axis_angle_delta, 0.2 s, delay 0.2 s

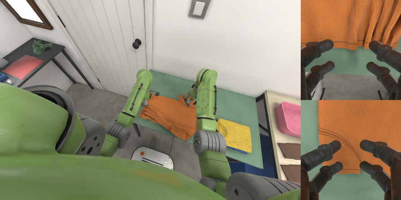R 525 -133 888, -1 0 -100, -53 85 1, 26, tips 19 -21 147, 18 21 146, -18 21 147, -18 -21 147. L 454 169 863, 0 0 -100, -100 -1 0, 50, tips 18 33 147, 18 -33 147, -18 -33 146, -18 33 147. Base. Camera 96 20 1564, 46 15 -87, 30 -95 0

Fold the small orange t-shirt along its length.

right position: 2.1 0.3 -0.5; rotation: 0.02 -0.04 1.00 15.5; gripper: 2.6; thumb: 0.0 0.0 0.0; index: 0.0 0.0 0.0; middle: 0.0 0.0 0.0; ring: 0.0 0.0 0.0
left position: 1.7 0.1 -0.3; rotation: 0.07 -0.97 -0.24 0.1; gripper: 4.9; thumb: 0.0 0.0 0.0; index: 0.0 0.0 0.0; middle: 0.0 0.0 0.0; ring: 0.0 0.0 0.0
base: 0.0 0.0 0.0
